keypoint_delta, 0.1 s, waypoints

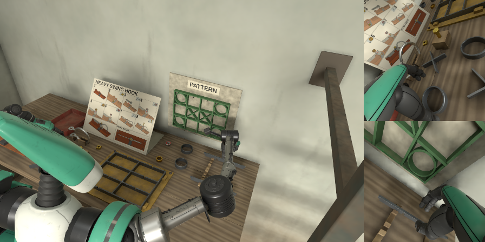R 261 794 867, -1 100 0, 41 0 91, 27, tips 15 26 124, 24 68 126, 6 68 125, -10 40 66, -22 39 60. L -609 805 909, 0 100 0, -94 0 -34, 89, tips 15 5 125, 23 -99 125, 6 -98 125, -10 -40 66, -21 -39 59. Base. Camera 851, 4 57 82, 100 -6 0

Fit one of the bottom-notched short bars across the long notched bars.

R499510496502500506498500496t500503500i500496500m500496500r500500499l500499499 L500500499500500501500500502t500500500m500500500r500500500l500501499 B500499500
